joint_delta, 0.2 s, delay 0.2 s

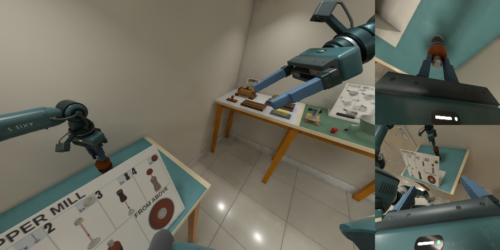R joints 64 69 -15 112 -54 91 -15, 362 -241 475, 22 76 -61, 94 -33 -7, 110. L joints 99 48 -105 87 -83 82 -168, 517 283 186, 0 0 -100, 42 91 0, 29. Torso joints 493. Base. Camera 116 -14 577, 82 -13 -56, -16 -99 0

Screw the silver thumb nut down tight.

R492503503503501496496500 L508498486501506492721500 T502 B500500500
